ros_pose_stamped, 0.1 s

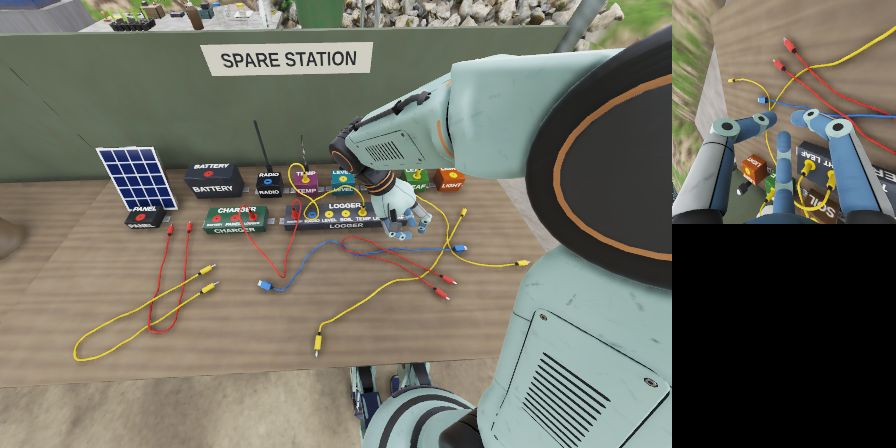R 352 7 139, -19 -59 -79, 51 63 -59, 20, tips 0 -18 147, 16 9 147, -16 9 147. Base. Head -3 54. Camera 57 206 581, 58 -3 -81, -5 -100 0
pose: {position: {x: 0.3522, y: 0.0066, z: 0.1388}, orientation: {x: -0.283, y: -0.902, z: 0.326, w: 0.004}}
gripper: {position: 0.0202}
thumb: {thumb_x: 0.0000, thumb_y: -0.0181, thumb_z: 0.1466}
index: {index_x: 0.0157, index_y: 0.0090, index_z: 0.1468}
middle: {middle_x: -0.0159, middle_y: 0.0090, middle_z: 0.1470}
base: {forward: 0.0000, left: 0.0000, turn_left: 0.000}
head: {pan: -0.050, tilt: 0.949}

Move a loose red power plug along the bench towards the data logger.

pose: {position: {x: 0.3240, y: -0.0313, z: 0.1118}, orientation: {x: -0.274, y: -0.884, z: 0.367, w: 0.095}}
index: {index_x: 0.0153, index_y: 0.0089, index_z: 0.1467}
middle: {middle_x: -0.0158, middle_y: 0.0089, middle_z: 0.1470}
head: {pan: -0.052, tilt: 0.947}
